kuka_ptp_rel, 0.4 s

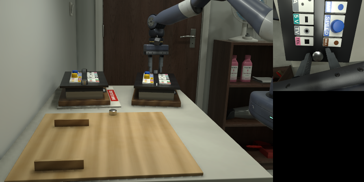R joints 53 63 45 2 75 -154, 432 -487 96, 0 6 -100, 98 17 1, 39. Torso joints 504. Base. Camera 664 823 308, -11 -97 -23, -99 10 2

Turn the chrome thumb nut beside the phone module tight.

PTP_REL {A1 -0.51, A2 -0.88, A3 1.77, A4 -1.35, A5 -2.48, A6 -10.06}
